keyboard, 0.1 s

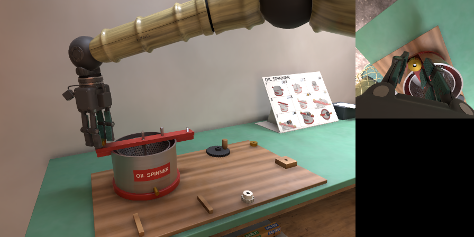R -233 223 618, 1 100 0, 41 0 91, 39. Camera 410, -1 28 96, 100 5 0

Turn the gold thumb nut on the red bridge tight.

> q11
